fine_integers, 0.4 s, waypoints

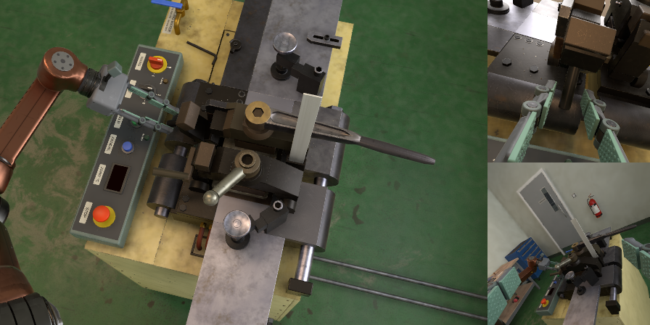R 497 -56 1342, 6 100 -7, 95 -8 -30, 138. L 266 716 964, 75 -39 -53, -46 -89 0, 40. Camera 319 149 2067, 9 35 -93, 97 -24 0
49692,-5551,134160,-14375,-9829,-9975,13800,26650,71596,96391,24863,-6093,13801,3983

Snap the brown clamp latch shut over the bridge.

49673,-5579,134147,-14375,-9824,-9982,13800,27038,71347,94743,24742,-6076,14026,0
